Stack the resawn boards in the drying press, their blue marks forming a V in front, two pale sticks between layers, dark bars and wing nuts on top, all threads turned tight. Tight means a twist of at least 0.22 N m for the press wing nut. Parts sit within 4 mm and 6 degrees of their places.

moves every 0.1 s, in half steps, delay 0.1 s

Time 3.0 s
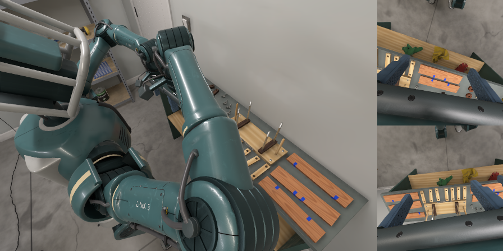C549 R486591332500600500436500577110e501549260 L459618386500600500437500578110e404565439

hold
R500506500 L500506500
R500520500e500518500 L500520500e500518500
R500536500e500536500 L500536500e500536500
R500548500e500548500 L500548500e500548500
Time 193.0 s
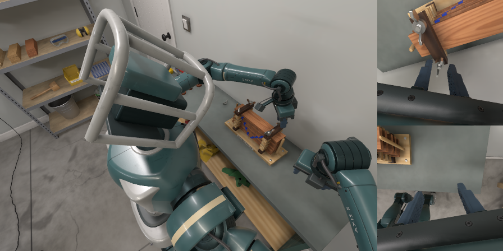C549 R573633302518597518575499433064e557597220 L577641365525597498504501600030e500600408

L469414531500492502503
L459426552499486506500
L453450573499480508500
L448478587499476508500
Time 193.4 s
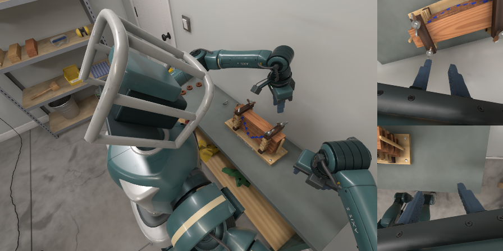C549 R573633302518597518575499433064e557597220 L570625374523597500496501600033e496592412

L447502593499474510500
L447518593497474510500
L448530591497474510500
L450538589499476508500
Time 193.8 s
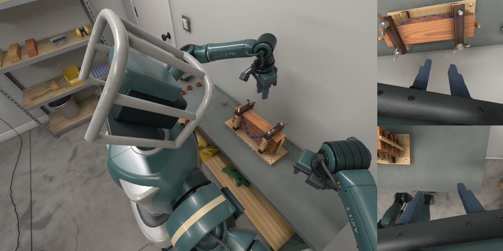C549 R573633302518597518575499433064e557597220 L559626393517599502477502597033e486592422

L452544587499476508500
L452550583497476508500
L453556581497478508500
L455560579497480506500
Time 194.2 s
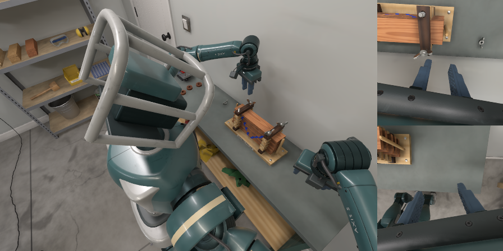C549 R573633302518597518575499433064e557597220 L549636412510599503461502592033e475597432

L457564574497480506500
L459568572499480506500
L460572570499480506500
L462574568497480506500
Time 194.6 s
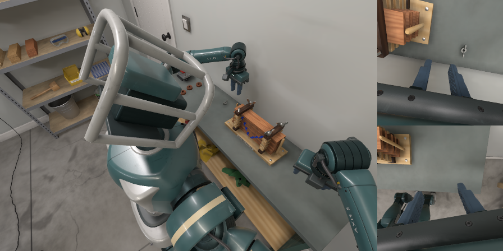C549 R573633302518597518575499433064e557597220 L541649428505600502448501585033e465604437

L464576564497482506500
L467578557499484506500
L474570545498486504500
L483556528498492502500
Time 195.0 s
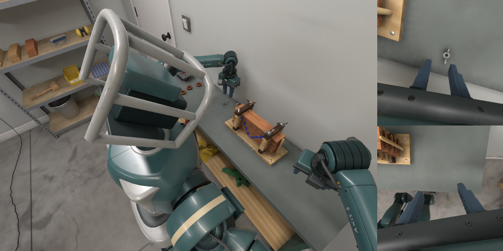C549 R573633302518597518575499433064e557597220 L534666441501600500437500578033e458611440

L491538515
hold
L500504500
hold
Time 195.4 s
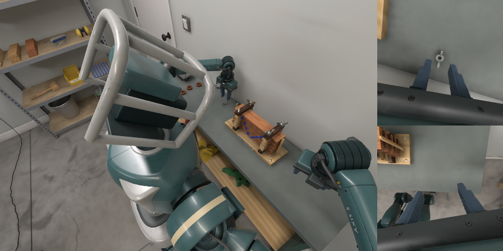C549 R573633302518597518575499433064e557597220 L532672444500600499435501576033e456614440

L500500500500498500500
hold
hold
L502518498
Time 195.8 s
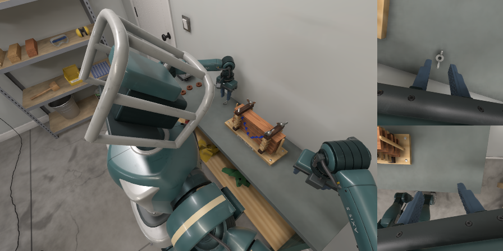C549 R573633302518597518575499433064e557597220 L532672444500600499435501576033e456614440

L502538498
L500548498
L500544500
L500534500
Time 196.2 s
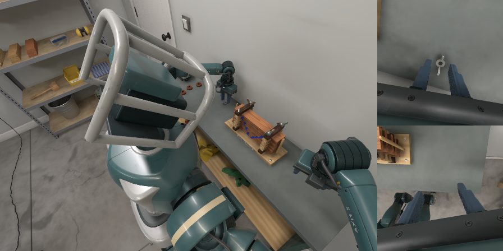C549 R573633302518597518575499433064e557597220 L532680443500600499435501576033e457617440

L500522502
hold
hold
hold
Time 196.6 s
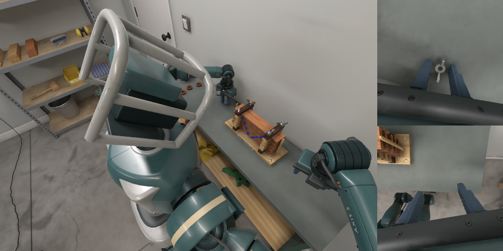C549 R573633302518597518575499433064e557597220 L532684443500600499435501576033e457619439

L500500500502500500467
hold
hold
hold
hold
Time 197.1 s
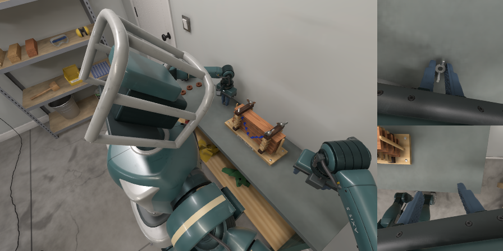C549 R573633302518597518575499433064e557597220 L532684443500600500435500576017e457619439

hold
L500490500
L500470500
L500450500
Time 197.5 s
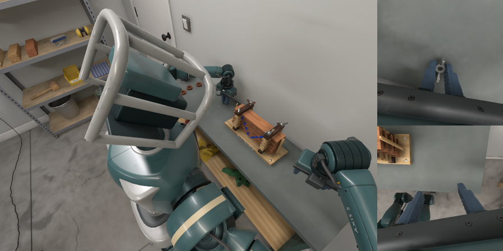C549 R573633302518597518575499433064e557597220 L532682443500600500435500576017e457619439

L500434500
L500434498
L500444498
L500464500
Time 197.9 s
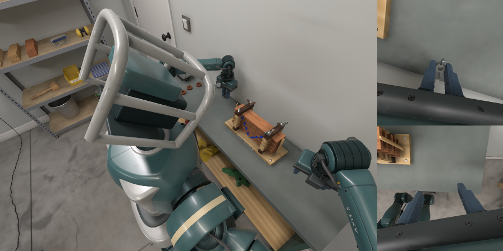C549 R573633302518597518575499433064e557597220 L532670443500600500435500576017e456614440

hold
hold
hold
L500500500
L500496500
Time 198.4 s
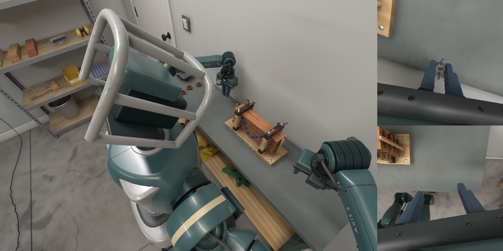C549 R573633302518597518575499433064e557597220 L532666443500600500435500576017e456612440

L500478498500498500500
L501456492500494500500e502474502
L505438469500480500500
L509434445500462500500
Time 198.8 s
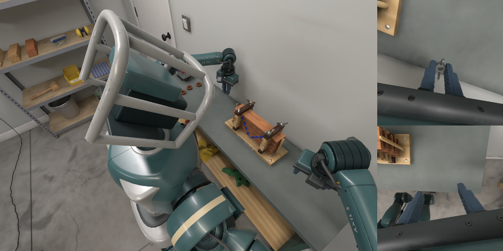C549 R573633302518597518575499433064e557597220 L532660442500600500432500573017e456610440

L513442422500446500500
L513454408498434500500
L515460400498430498500
L517460400500428498500
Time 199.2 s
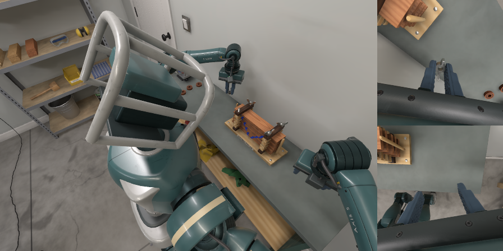C549 R573633302518597518575499433064e557598220 L534649425500600500408500540017e460605439

L517460400500428500500
L515460402498430500500
L515462402498430500500
L513468408498434500500
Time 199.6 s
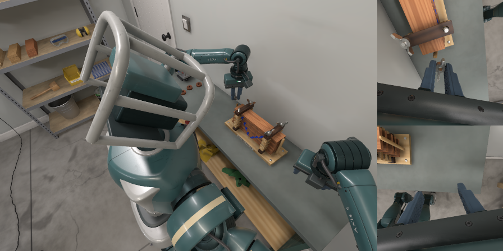C549 R573633302518597518575499433064e557598220 L537640404501600500400501490017e468600436

L510492433500450500500
L506514457500470500500
L502518482500486500500
hold
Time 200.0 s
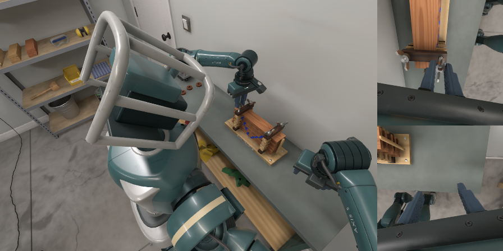C549 R573633302518597518575499433064e557598220 L539639391500600500408500460017e475598431

hold
hold
L500502502500502500500
L500504502500506502500
L500506502
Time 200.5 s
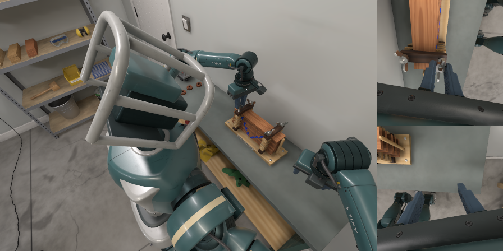C549 R573633302518597518575499433064e557598220 L539640391500600500408500460017e476599431

L500506500
L500510500
L500514500
L500512500
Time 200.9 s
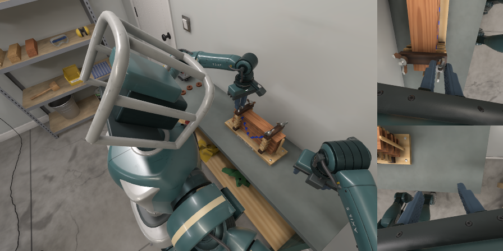C549 R573633302518597518575499433064e557598220 L539642391499600500408500462017e476599431

hold
hold
hold
L500506500
L500514500500500498500
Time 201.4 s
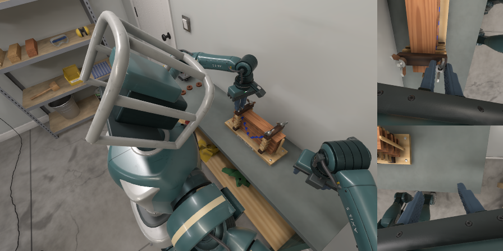C549 R573633302518597518575499433064e557598220 L539643391499600500408500462017e476600431

L500516500
L500512500
L500508500
hold
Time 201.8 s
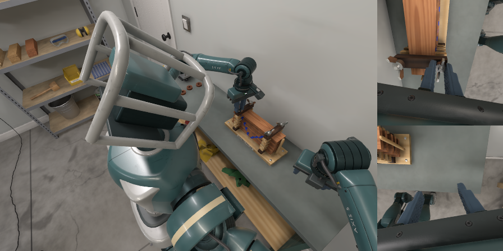C549 R573633302518597518575499433064e557598220 L539646391500600500408500462017e475601432

hold
R487504513498520504460 L502504500500500500513
R473506531499542506460 L502500500
R461510552499562510460e536462567 L500480502500498500500
R456510566499576514460e542454588 L498454500500490500500
